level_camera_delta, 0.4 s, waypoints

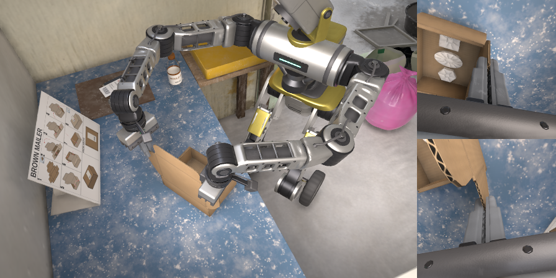R -229 801 573, 11 99 -8, -67 1 -74, 1. L -24 802 415, -10 99 8, -54 1 -84, 2. Base. Camera 975, -4 79 61, 100 5 0

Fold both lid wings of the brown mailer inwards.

R523500514497573502499 L507500526498427503498 B500500500
